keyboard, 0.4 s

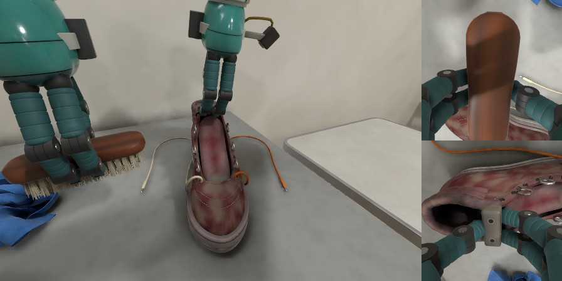R -2 110 318, -15 98 12, 15 15 -98, 12, tips 0 -14 145, 12 15 146, -12 15 146. L -144 123 175, 3 100 0, -42 1 91, 27, tips 0 21 144, 12 -23 146, -12 -23 145. Base. Head -12 30. Camera 1059, 0 50 86, 100 0 0

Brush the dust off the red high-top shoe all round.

R> x12 L> d73 f4 s6 e3 l1 x15
